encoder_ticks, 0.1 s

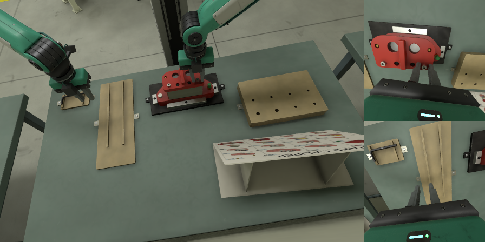R joints 94 80 -122 122 -106 66 -127, 410 -419 953, 0 0 -100, 13 99 0, 24. L joints 97 8 -126 108 -96 54 -93, 446 -12 933, 2 0 -100, 23 97 1, 22. Torso joints 761. Base. Camera 918 -126 1541, -46 2 -89, 25 96 -11
3122,2963,657,3441,847,2800,598,24,3156,2135,610,3277,961,2667,988,22,761,0,0,2048

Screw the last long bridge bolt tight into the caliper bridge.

3121,2961,656,3440,846,2798,599,24,3147,2140,619,3275,960,2677,1295,22,763,0,0,2048
